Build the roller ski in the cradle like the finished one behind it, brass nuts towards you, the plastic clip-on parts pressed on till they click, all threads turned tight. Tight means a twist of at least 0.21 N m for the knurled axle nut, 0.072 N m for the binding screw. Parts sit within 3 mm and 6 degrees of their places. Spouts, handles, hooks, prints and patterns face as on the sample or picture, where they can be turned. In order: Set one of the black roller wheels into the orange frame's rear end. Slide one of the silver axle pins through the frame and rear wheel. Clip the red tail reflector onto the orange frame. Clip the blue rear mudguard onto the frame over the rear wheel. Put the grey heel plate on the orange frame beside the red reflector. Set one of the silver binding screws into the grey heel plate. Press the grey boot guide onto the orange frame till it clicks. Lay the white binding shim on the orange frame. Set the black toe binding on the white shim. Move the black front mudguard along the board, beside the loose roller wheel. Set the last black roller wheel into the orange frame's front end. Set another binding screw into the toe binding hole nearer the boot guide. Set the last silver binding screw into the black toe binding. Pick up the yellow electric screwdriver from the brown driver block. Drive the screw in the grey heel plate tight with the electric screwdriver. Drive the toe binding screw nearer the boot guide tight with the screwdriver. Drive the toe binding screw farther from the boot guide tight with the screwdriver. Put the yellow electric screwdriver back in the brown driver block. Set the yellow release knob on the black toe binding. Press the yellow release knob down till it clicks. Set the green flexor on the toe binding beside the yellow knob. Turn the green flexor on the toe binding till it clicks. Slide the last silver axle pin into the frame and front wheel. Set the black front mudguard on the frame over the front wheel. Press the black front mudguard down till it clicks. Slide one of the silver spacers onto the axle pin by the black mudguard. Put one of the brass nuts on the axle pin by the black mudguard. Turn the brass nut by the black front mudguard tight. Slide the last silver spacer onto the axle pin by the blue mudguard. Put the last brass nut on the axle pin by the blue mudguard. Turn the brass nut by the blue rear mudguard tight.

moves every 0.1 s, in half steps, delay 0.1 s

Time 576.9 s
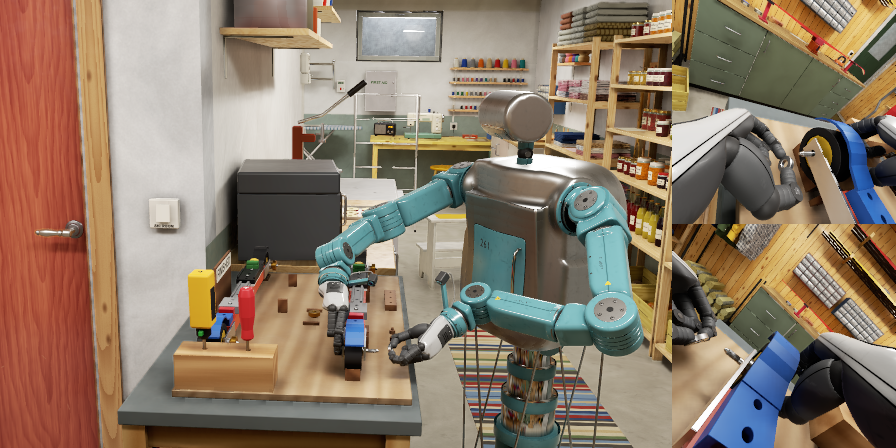C512 R503635587499594466495466406006t515533624i516563625m506545563e533592691 L529638589407533518509473596007t517469606i518439607m506456565e633615564

L497502489517482531500e543590586
L495502490515484530500e535582593
L490502491513486525500e518564586
L485500493509490518500e503544568
L484500497505494510500e491526546
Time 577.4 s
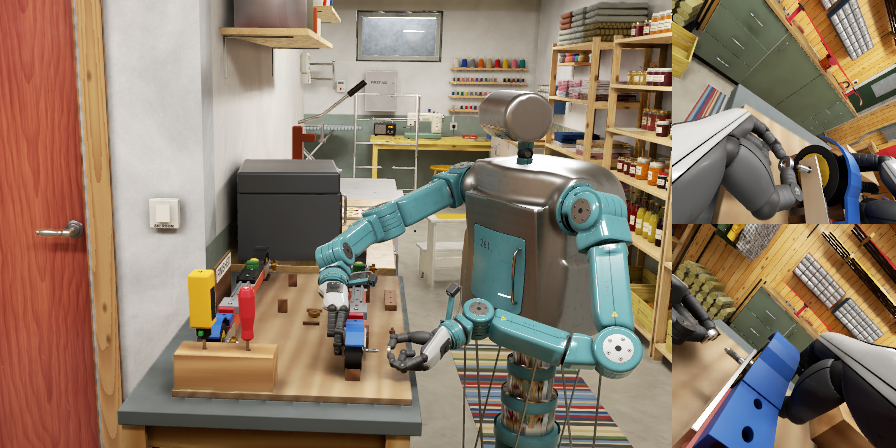C512 R503635587499594466495466406006t516533624i516563625m506545563e533592691 L527637586400506507504460592007t517469606i518439607m506456565e643636585

L485502499e489516528
L491500501e493508515
Le496502505
hold
hold
